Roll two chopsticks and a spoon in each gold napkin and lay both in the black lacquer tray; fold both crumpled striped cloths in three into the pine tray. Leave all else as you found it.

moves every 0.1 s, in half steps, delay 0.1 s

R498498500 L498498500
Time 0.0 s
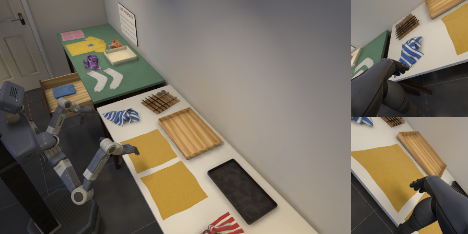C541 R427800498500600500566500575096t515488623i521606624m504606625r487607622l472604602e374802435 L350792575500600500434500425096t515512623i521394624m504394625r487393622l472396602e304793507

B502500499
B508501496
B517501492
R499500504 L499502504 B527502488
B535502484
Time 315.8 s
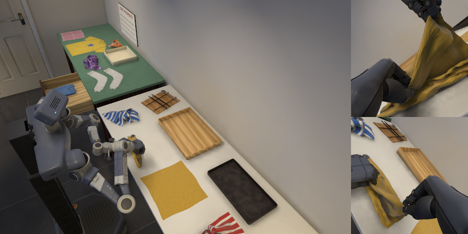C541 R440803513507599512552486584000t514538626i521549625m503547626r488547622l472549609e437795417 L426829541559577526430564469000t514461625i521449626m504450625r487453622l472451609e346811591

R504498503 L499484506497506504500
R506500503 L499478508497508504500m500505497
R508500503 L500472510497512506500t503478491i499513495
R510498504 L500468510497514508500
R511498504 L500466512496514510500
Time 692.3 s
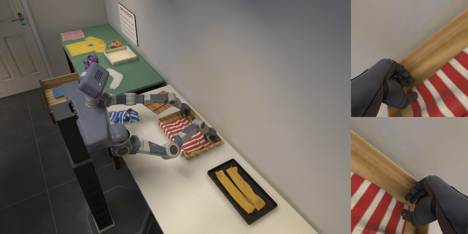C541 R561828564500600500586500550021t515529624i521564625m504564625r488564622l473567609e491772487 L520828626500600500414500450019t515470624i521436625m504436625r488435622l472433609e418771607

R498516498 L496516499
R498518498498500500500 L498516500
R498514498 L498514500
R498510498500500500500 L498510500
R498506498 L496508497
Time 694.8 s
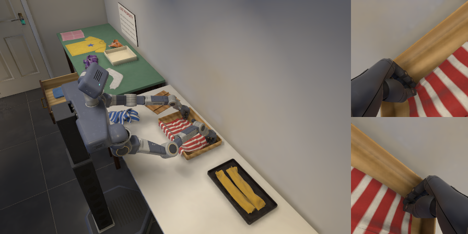C541 R561833564500600500586501550000t514542625i521552626m504549626r487547622l473549610e490773489 L520833626499600499414499450000t515462626i521448626m504448627r488453622l472451609e419772605

Rt501509497i499495498m500496498
Rt502514495i499492497m500496498
Rt502514495
Rm501496499
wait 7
R496496497t502512496m500498498
R494490497t501504498i499499499m500504499r499506500l499505500
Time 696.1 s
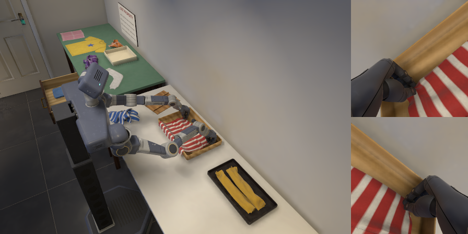C541 R561833564500600500586500550000t514544625i522551626m504546626r487547622l473549610e490773489 L520833626500600499414499450000t515460625i521447626m504448626r488453622l472451609e419772605

R494486497t501490500i500510500m500512501r500513500l498513501
R493486495t500481500i500515501m500519501r500517500l499520501
R493490495t500481500i500514500m500515501r500517500l500517500
R492496497i500509499m500511499r500510500l501509499
R492498497r500505500l501504499
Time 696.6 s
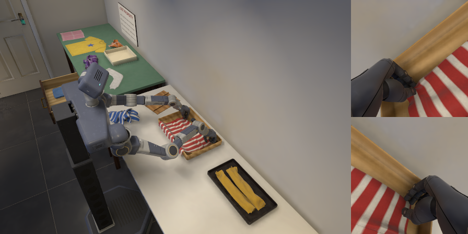C541 R560830563500600500586501550020t515529625i521565627m504564626r487564622l472567611e490773487 L520833627499600499414499450000t515460625i521447626m504448626r488453622l472451609e419772605

R493498495
R493498495m500501500
R493498495
hold
R496500499
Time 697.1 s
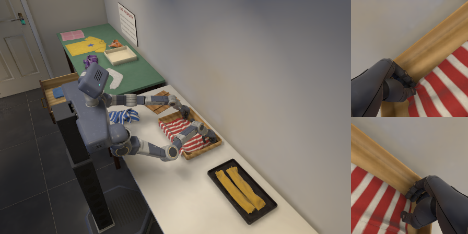C541 R559830562500600500586501550030t515525624i521569625m504569625r487569622l472571610e490775485 L520833627499600499414499450000t515460625i521447626m504448626r488453622l472451609e419772605

R496502499
R496506499
R498508500
R498510498
R498508498
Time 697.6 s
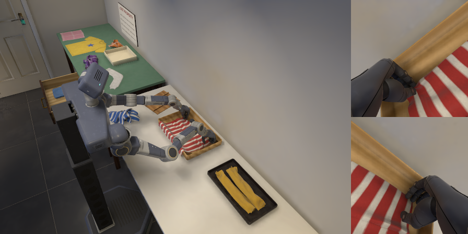C541 R558832562500600500586501550030t515525624i521569625m504569625r487569622l472571610e490775485 L520833627499600499414499450000t515460625i521447626m504448626r488453622l472451609e419772605

R498506500
R498504500
hold
hold
hold
R496502497497500495500t500505500i500496500m500496500r500494500l500495500
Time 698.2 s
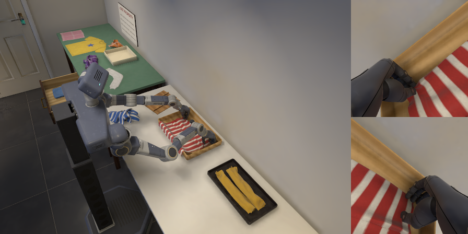C541 R559833562500600500586501550030t515525624i521569625m504569625r487569622l472571610e489776485 L520833627500600499414499450000t515460625i521447626m504448626r488453622l472451609e419772605

R494502499495500491500
Ri500496500m500496500r500494500l500495500
R498502498498500498500t501505500i500496500m500496500r500494500l500494500
Ri500496500m500496500r500494500l500494500
Rt500505500i500496500m500496500r500494500l500494500
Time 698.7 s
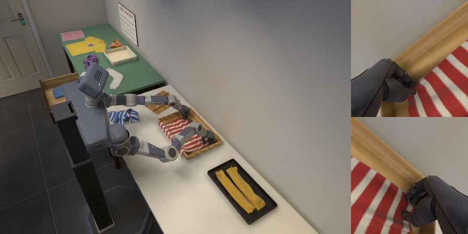C541 R558833562503600497586498551021t515529624i521564625m504564625r487562622l472565610e489776485 L520833626500600499414499450000t515460625i521447626m504448626r488453622l472451609e419772605

Rt500505500i500496500m500496500r500494500l500494500
Rt500505500i500496500m500496500r500494500l500494500
Rt500506500i500495500m500495500r500494500l500494499
Rt501507499i500495500m500495500r500494500l500494499
Rt501508499i500495500m500495500r500495499l501494500
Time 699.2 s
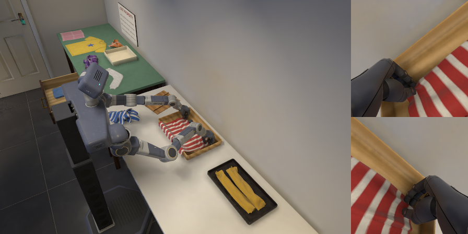C541 R558833562504600497586498551010t514533625i521558625m504558625r487552622l472555609e489776485 L520833626500600499414499450000t515460625i521447626m504448626r488453622l472451609e419772605

Rt501507499i500495500m500495500
Rt500505500i500494500m500495500
Rt500502499i499493499m500495500
Ri499493498m500494499
Rt501510498i499495499m500498499
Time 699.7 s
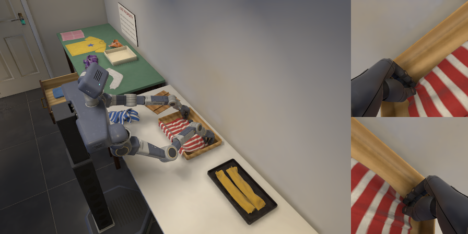C541 R558833562504600497586498551002t514535626i522553626m504552626r487547621l473549610e489776485 L520833627500600499414499450000t515460625i521447626m504448626r488453622l472451609e419772605

Rt501516496i499495498m500498498
Rt502519495i499494498
hold
hold
Rm501495498
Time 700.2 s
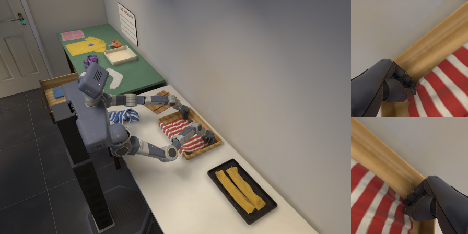C541 R558833562504600497586498551001t514536626i521551626m504553626r487547621l473549609e489776485 L520833626500600499414499450000t515460625i521447626m504448626r488453622l472451609e419772605

hold
Rt502519494i500492497 Lt502484494i499510496m500506497
R497502495t503523492i499490496m500493497 L496500499t502480492i499512495m500507496
R497498495t503524492i499489496 L496496499502500498500t502479492
R497490495 L494490499
R495482495500502498500 L492482497503500496500
R494476497503500496500i499488495e506494489 L492476497503500494500
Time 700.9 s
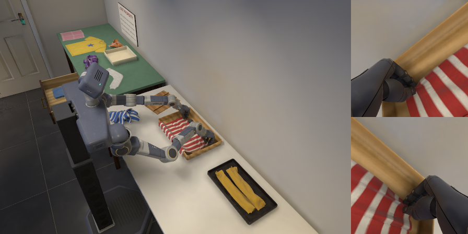C541 R558831562504600497586498550000t514537626i521551626m503553626r487547621l473549609e489776484 L520831627500600500414501450000t515459625i522447626m503450625r488453622l472451609e418772606

R495474495 L493474495
R493470493504500499500m501492496 L491472494503500494500e487496514
R487468492505500497500 L487468492503500494500
R480464488505500495500 L480462488503500492500
R476458486507500493500 L476458486505500493500
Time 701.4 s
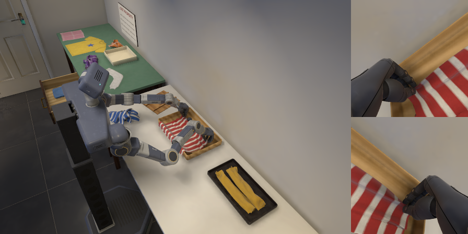C541 R556824561507600500586494550000t514538626i521552626m504553627r487547621l473549609e490777479 L518824625506600503414506450000t514459625i522447626m503450625r488453622l472451609e413773610

R470456483509500493500 L472456485505500493500
R469454480507500493500 L472454483506500491500
R469456480507500493500 L471456481504500490500
R470458483506500491500 L470458483503500492500
R470458483506500491500e494508475 L472460483505500493500e474502510
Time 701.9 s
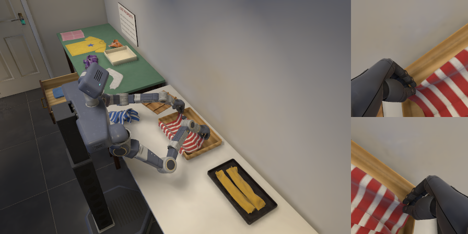C541 R549812556514599508586484549000t514538626i521552626m504553627r487547621l473549609e487783470 L511812621514599508415516450000t514459625i522448626m503450625r488453622l472451609e404776613

R470460483505500493500 L472460483505500493500
R471460481505500493500 L470460483505500493500
R469460480503500492500 L469460482506500491500
R469460482503500492500 L469460480504502490500
R469462482505500493500 L467460480503500492500
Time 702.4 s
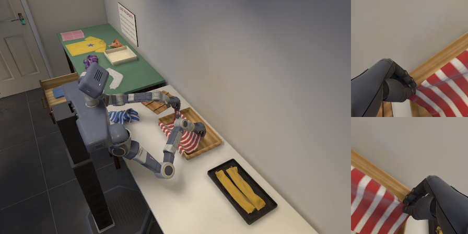C541 R541801552522597512584475548000t514538626i521552626m504553627r487547621l473549609e484786463 L503801617522597513417526451000t514459625i522448626m503450625r488453622l472451609e396778614

R469464482505498493500 L469462482505500493500
R469464480503500492500 L469464482505500493500e479502505
R470466483503500492500 L471468481503500492500
R472468483503500492500 L470470483503500494500
R470472483503500492500 L470472483505500495500
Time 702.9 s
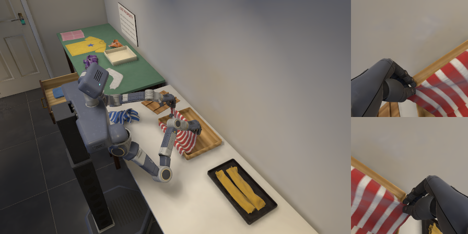C541 R533792548529594517582467547000t514538626i521552626m504553627r487547621l473549609e481789459 L496792612529594516419533452000t514459625i522448626m503450625r488453622l472451609e389780615

R471474481503500494500e492504486 L470472483505500493500
R469474482505500495500e492504486 L469474480503500494500
R469472482505500493500 L471474481503500494500
R470476483503500494500 L472478483503500494500
R476480486501500496500 L474480485503500494500
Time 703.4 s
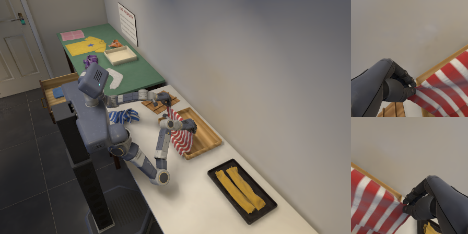C541 R526784543534592520579460546000t514538626i521552626m504553627r487547621l473549609e478791456 L488784608534592520421540454000t514459625i522448626m503450625r488453622l472451609e384782614

R482486489501500496500 L480484488
R487490492 L487490492502500498500
hold
R496498497
hold
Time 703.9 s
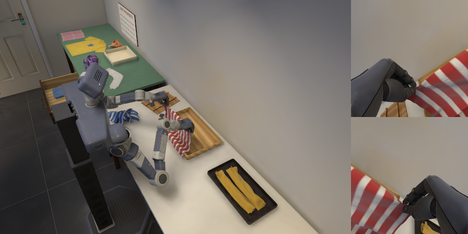C541 R523782541536591521579458546000t514538626i521552626m504553627r487547621l473549609e477792455 L485782606537591522422543455000t514459625i522448626m503450625r488453622l472451609e382783613

hold
hold
hold
R500498500502500498500
hold
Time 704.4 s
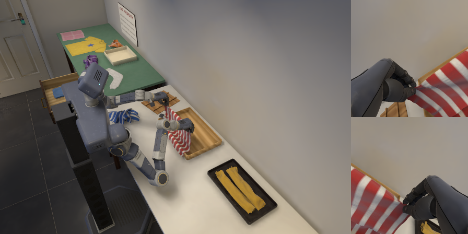C541 R522782541536591521579458546000t514538626i521552626m504553627r487547621l473549609e476792455 L485782606537591522422542455000t514459625i522448626m503450625r488453622l472451609e382783613

R498500498500500500500
hold
hold
hold
hold
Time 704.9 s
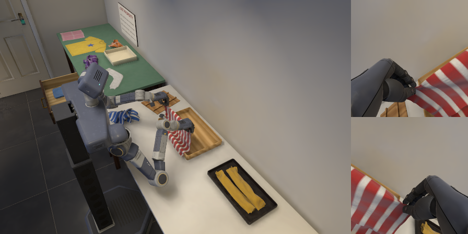C541 R522782541537591521578458545000t514538626i521552626m504553627r487547621l473549609e476793455 L485782606537591522422542455000t514459625i522448626m503450625r488453622l472451609e382783613

hold
hold
hold
hold
hold
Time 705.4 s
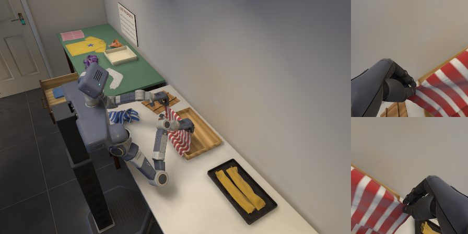C541 R522782541537591521578458545000t514538626i521552626m504553627r487547621l473549609e476793455 L485782606537591522422542455000t514459625i522448626m503450625r488453622l472451609e382783613

hold
R502500500 L502500500
R507504505500500502500 L507504505498500502500e505490507
R515508509497500504500 L514508511497500504500
R522512512497500504500 L522514514497500506500
R528518515497500506500 L528516517497500506500
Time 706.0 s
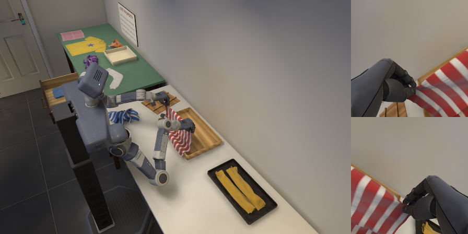C541 R524783542535591520579459546000t514538626i521552626m504553627r487547621l473549609e477792455 L487783607535591520421541454000t514459625i522448626m503450625r488453622l472451609e383782614

R530518517497500506500 L530518517497500506500
R528520517497500506500 L530520517497500506500
R528520515497500506500e519484509 L530520517497500506500
R528522515497500506500 L530522517497500506500
R528524515497500506500 L528524515497500506500
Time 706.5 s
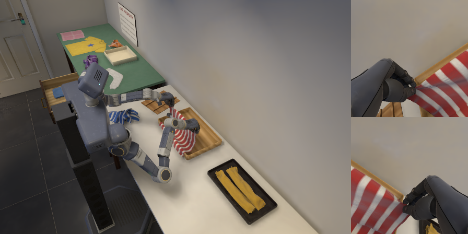C541 R532789547530594517581465547000t514538626i521552626m504553627r487547621l473549609e481789458 L495789612530594518419534453000t514459625i522448626m503450625r488453622l472451609e389780615

R528526517497500506500 L528526517497500504500e520488503
R530528517497500506500 L530526517497500504500
R530530517497500506500 L530530517495500505500
R530532517497500506500 L530532517497500506500
R530532515497500506500 L528532517497500506500
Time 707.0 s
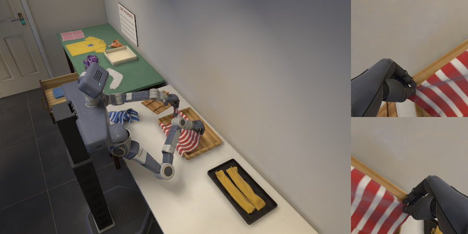C541 R540796552524596514583472548000t514538626i521552626m504553627r487547621l473549609e484786462 L503796617525596514417528452000t514459625i522448626m503450625r488453622l472451609e395777615

R528532515497500506500 L528532515497500506500
R526534515497500504500 L526534515497500506500
R524534514497500504500 L524534514497500506500
R524536514497500506500 L524536514497500506500
R524536514497500506500 L524536514497500506500
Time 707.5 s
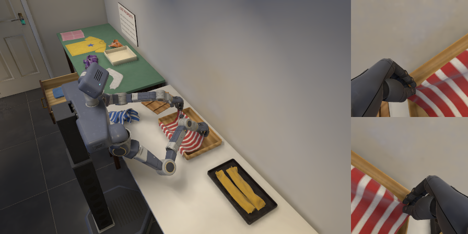C541 R548806556519598511584478549000t514538626i521552626m504553627r487547621l473549609e486784467 L511806622519598511416522451000t514459625i522448626m503450625r488453622l472451609e401776614

R522536512497500506500e511484520 L522536514497500504500
R520536512497500506500 L520534512497500504500
R518534511497500506500 L519534509497500506500
R515534509497500506500 L517534509497500506500e530488493
R515532507497500504500 L513534508497500506500
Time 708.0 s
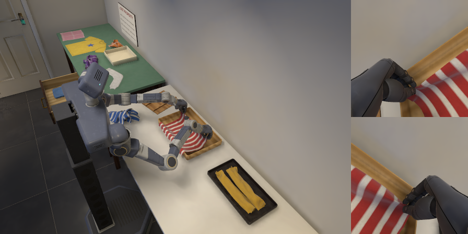C541 R555817560513599507585485550000t514538626i521552626m504553627r487547621l473549609e489780473 L517817625513599508414515451000t514459625i522448626m503450625r488453622l472451609e408774611

R513532506497500506500 L511532508497500506500
R511532506497500506500 L511532506497500506500
R509534508497500506500 L511532506497500506500
R509532506497500506500 L509532506497500506500
R507526505497500504500 L507526505497500504500
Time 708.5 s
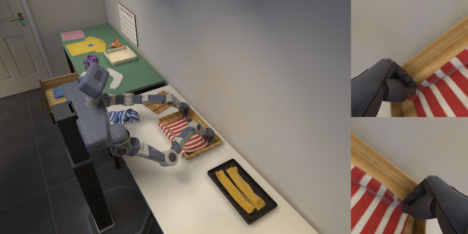C541 R558826562508600504586491550000t514538626i521552626m504553627r487547621l473549609e489778479 L521826627507600505414509450000t514459625i522448626m503450625r488453622l472451609e415772608

R506518503497500504500 L506520503497500504500
R502512500 L502512500
hold
R498500498
L498500500
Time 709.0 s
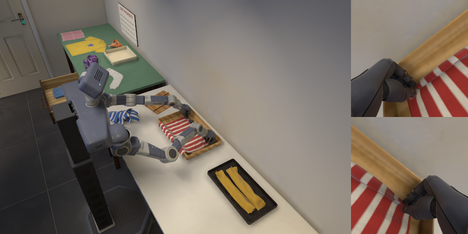C541 R560831563505600502586495550000t514538626i521552626m504553627r487547621l473549609e489776483 L522831628505600503413505450000t514459625i522447626m503450625r488453622l472451609e419772606

hold
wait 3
R500500500500500502500 L500500500500500502500
R504500503497500504500 L502502502497500504500
R506500503497500504500 L504502503497500504500
R504502503497500504500 L502500502497498504500
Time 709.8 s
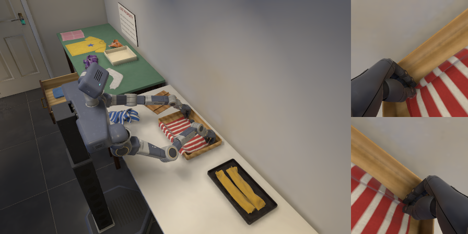C541 R561832563503600502586496550000t514538626i521552626m504553627r487547621l473549609e490775485 L523832629503600502413504450000t514459625i522448626m503450625r488453622l472451609e420771605

hold
L498498498500500500500
hold
hold
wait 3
R499500496
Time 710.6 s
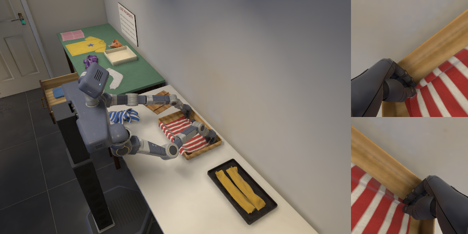C541 R561832564502600501586498550000t514538626i521552626m504553627r487547621l473549609e490774487 L524832629502600501414502450000t514459625i522447626m503450625r488453622l472451609e422770604

hold
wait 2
R498498500t502520493i499490496m501494497r500502501l499502500 L498498500t502484493i498510496m501504498r500498500l499498500
R500498500t501506496i500501499m500503498r500510501l498510501 L500498500t501497497i499499499m501494499r499489501l498490501
R502498500t501491499i500513500m500513500r499516501l498517501 L502498502t501512500i499487500m501484501r500484500l499483501
R504498501t500485499i499517499m500516499r500516500l500518500 L504498503t501518500i500480501m501486500r500483500l500482500
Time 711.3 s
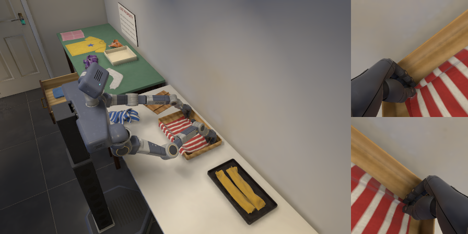C541 R562832564502600501586498550000t515538625i522553626m504554626r487550622l472552610e490773487 L524832629502600501414502450000t514459624i521447626m504449625r487450622l471448610e422770604

R504498503t500484500i499517499m500514500r501510499l501510499 L504498501t501519500i500484499m500486500r501490499l501489499
R504498503t500491500i500508500m500506500r501509499l501507499 L504498501t500510500i500493499r500491500l501493499
R502496502t500497500i500502500m500502500l501505499 L502496500t500503500l501496500
R500496500 L500496500i500501500m500499500l501497500
R496490499502500498500t500501500 L498492498502500498500
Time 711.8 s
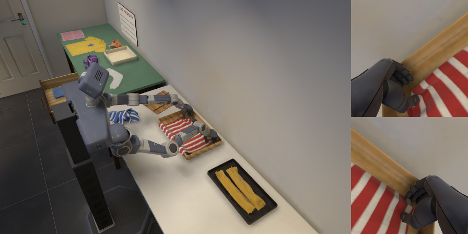C541 R563832564502600501586498550033t515523624i521571625m504571626r487569621l472571609e490772490 L525832630502600501414502450033t515477624i521429625m504430625r487430622l472429609e425768603

R494484497503500496500 L495484495503500496500
R493476495503500492500 L493476495503500494500
R493468495506500491500 L490470496506500491500
R493466495506500491500 L492466497506500489500
R493468495506500491500e504502478 L492466497506500491500e481500517
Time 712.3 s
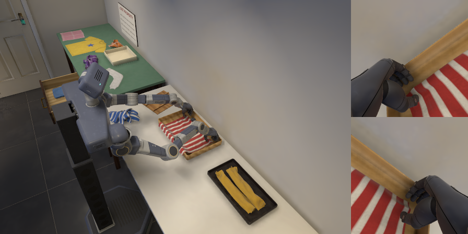C541 R563827564506600504586493550032t515524624i521570625m504571625r487571621l473573609e490774485 L525827630506600504414507450032t515477624i521430625m504430625r487429622l473427609e421770606

R494474497505500493500 L495474495503500492500e488496512
R496482497503500496500 L494482497503500494500
R496490497500500498500 L496490497
hold
L498498498
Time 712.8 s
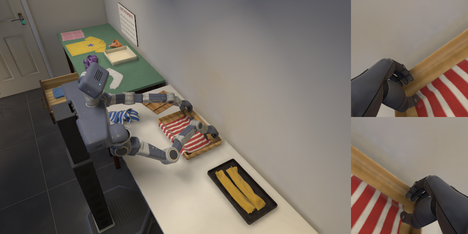C541 R562822564512599507586486550032t515524624i521570625m504571625r487571621l473573609e491775480 L524822630512599507415514450032t515477624i521430625m504430625r487429622l473427609e416770609

hold
R496498497t500495500i500504500m500504500r500504500l500504500 L496498497t500505500i500495500m500495500r500495500l500495500
R491494494503500496500t500489500i500511500m500511500r500511500l500509500 L489492492502500498500t500511500i500489500m500489500r500489500l500491500
R482486489503500494500 L480486488503500494500l500491500
R467476478506500491500l500505500 L467478480506500491500l500494500
R454470470509500485500l500503500 L454472472508500487500
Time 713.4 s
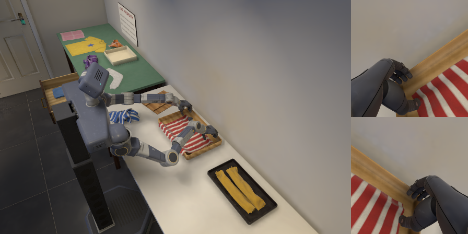C541 R560820563515599508585483550052t515514624i521580625m504581625r487581621l472581609e490777477 L522820628515598509415517450052t515486624i521420625m504420625r487419622l472418609e413772610

R447470465509500483500 L445468466509500483500
R443470464509500483500 L441470464509500481500e431542500
R443476464511500484500 L441476464511500484500
R445484464509500483500e447544454 L443484466511500486500
R447492465509500485500e442542460 L447492467509502485500
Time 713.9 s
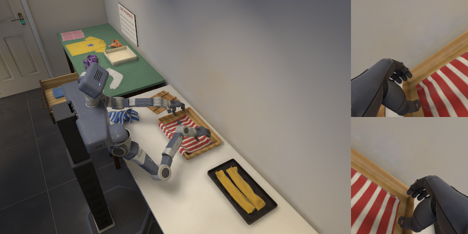C541 R546812553530594518581465547054t515513624i521581625m504582625r487582621l472583609e479791463 L508812619530594518419535453054t515488624i521419625m504419625r487418622l472417609e395783611

R447500467508500487500e433544466 L447500467507502485500
R443502464508500487500e418546472 L443502466508500487500
R441502464509500485500e402544477 L441502466508500487500
R441502464507500485500 L441502464509500485500
R443504464506498487500 L443502466509500485500
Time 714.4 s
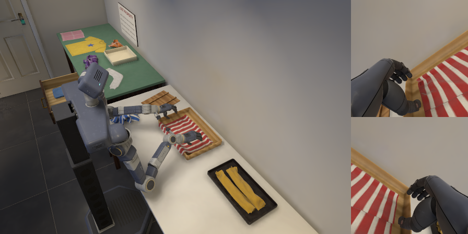C541 R532812544543587525575450543054t515513624i521581625m504582625r487582621l472583609e458803454 L493812611543587525425549457054t515488624i521419625m504419625r487418622l472417609e376796599

R450504469506498491500e354530534 L452500472506500489500e446526438
R463498479505500493500e351516574 L463500479505500493500
R470496485505500493500e353496603 L467502482505500495500
R471496481506500491500e374482586 L467502482503500492500
R462506475504500490500 L465502480503500492500
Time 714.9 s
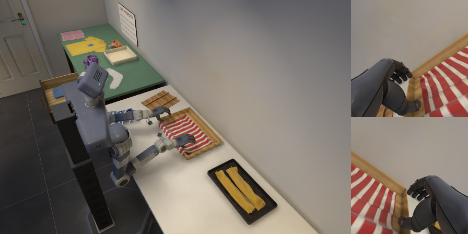C541 R521811538550581530570441540054t515513624i521581625m504582625r487582621l472583609e419809468 L482812604551581530430559460054t515488624i521419625m504419625r487418622l472417609e362803583

R466508474503502492500 L467504478503500492500e460486509
R471514477503500494500 L471510479503500494500e463478524
R475524480503500494500 L474522483503500496500e470478523
R476530484503500494500 L476530486503500494500e472480520
R478536486503500496500 L476538486503500494500e476482520
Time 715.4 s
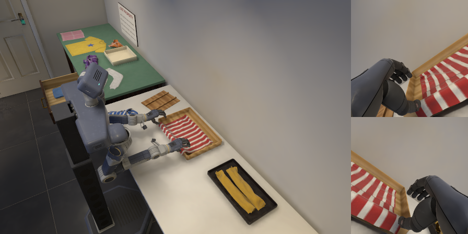C541 R513815533556576533566435538054t515513624i521581625m504582625r487582621l472583609e400803471 L474815600556576532434565462054t515488624i521419625m504419625r487418622l472417609e351799584

R478538484501500496500 L476540486503500496500e484482524
R482538485501500496500 L480536488503500496500e491482527
R486536487503500496500 L486534489e499484528
R489528492 L489528492500500498500e504488525
R491518494 L493518493e505492519
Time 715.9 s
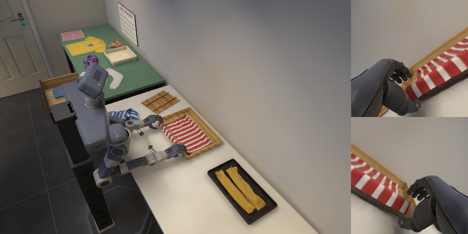C541 R508825530559573534563432537054t515513624i521581625m504582625r487582621l472583609e396802463 L469825597559574534436568463054t515488624i521419625m504419625r487418622l472417609e347795591

L495508495e502494511
R498502498500500498500
hold
hold
hold
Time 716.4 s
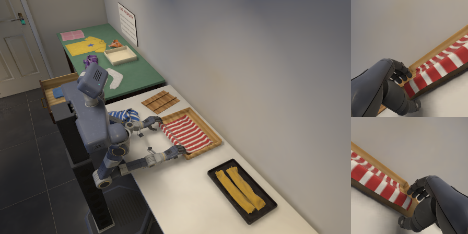C541 R508827529559573534563432537054t515513624i521581625m504582625r487582621l472583609e396802461 L469827596559573534437568463054t515488624i521419625m504419625r487418622l472417609e348793594

hold
R506500503 L506500503e507502505
R513502508 L513504506e517502509
R518504513 L519506509e520502512
R522504516 L523506510e523502510
R520504514 L521504510
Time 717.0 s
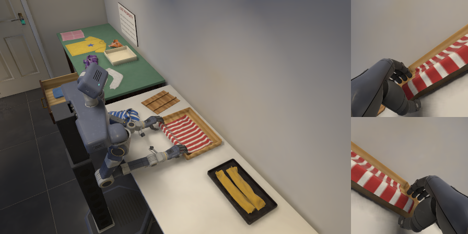C541 R511828532559573534563432537054t515513624i521581625m504582625r487582621l472583609e398803463 L472828598559573534437568463054t515488624i521419625m504419625r487418622l472417609e351794595

R519500509 L517502509
R515500507 L513502506
R515500507500500500500 L513502506
R511500506 L511502504
R506500503 L508502503
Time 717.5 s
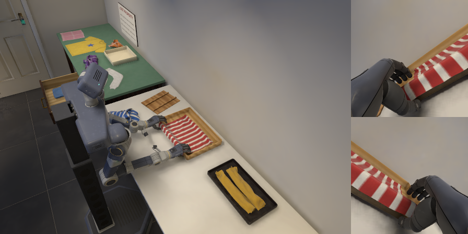C541 R516828535559573534563432537054t515513624i521581625m504582625r487582621l472583609e403805467 L477829601559573534437568463054t515488624i521419625m504419625r487418622l472417609e355795595

R502500500
hold
hold
hold
R498496498t500505500i500496500m500496500r500496500l500495500 L496494497t500495500i500504500m500504500r500504500l500503500
R496494497t500513500i500488500m500488500r500488500l500487500 L496490497t500487500i500512500m500512500r500512500l500511500
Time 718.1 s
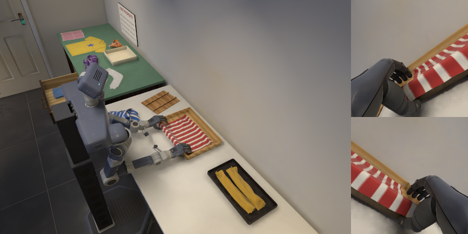C541 R517828535559573534563432537054t515513624i521581625m504582625r487581621l472583609e404805467 L477829601559573534437568463054t515488624i521419625m504419625r487418622l472417609e356796595

R494490497i500488500m500488500r500488500l500487500 L494488497i500512500r500512500
R495486495t500498500i500488500m500487500r500488500l500489500 L494486497t500489500i500512500m500512500r500512499l500510500
R495486495t500503500i500499500m500499500r500495500l500496500 L493484495t500499500i500501500m500501500r500505500
R492486497t501509498i500497499m500499499r500496500l500497500 L493484495t500494499i500503500m500501500r500505500l500506500
R491486494t501513498i500498499m500500499r500497500l500498500 L491486494t500493498i500503499m500502499r500504500l500506500
